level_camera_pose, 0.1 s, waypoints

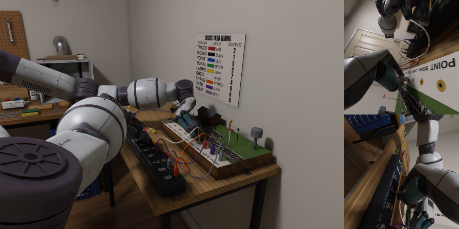R -95 376 809, 68 69 25, -28 -8 96, 0, tips 22 44 153, 24 70 155, 9 56 78. L 100 366 799, 50 67 -55, 46 33 82, 0, tips 14 -47 151, 24 -69 155, 9 -56 79. Base. Camera 445, 0 33 94, 100 -1 0
R476594452568569525472492596000t500500500i500500500m500500500 L525592450550567445546533582000t500500500i500500500m500500500 B500500500

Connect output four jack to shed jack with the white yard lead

R477594453567570525472493596000t507532487i507467484m500498501 L525591449550567446546532582000t511471488i506531485
